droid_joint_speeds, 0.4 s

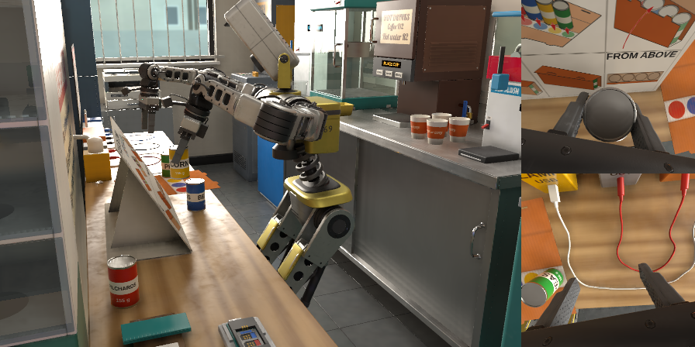R joints 116 67 -103 96 -81 94 19, 452 -362 152, 11 2 -99, 18 -98 0, 80. L joints 106 55 -84 126 88 -86 -124, 416 165 168, 40 -11 -91, -27 -96 0, 53. Torso joints 347. Base. Camera 592 1490 505, -29 -92 -28, -95 30 -1

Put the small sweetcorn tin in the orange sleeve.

[0.00, 0.00, 0.00, 0.00, 0.00, 0.00, 0.00, 0.27, -0.03, -0.72, -0.06, -0.17, -0.08, 0.15, 0.09, 0.60, 0.000, 0.000, 0.000, 0.000]
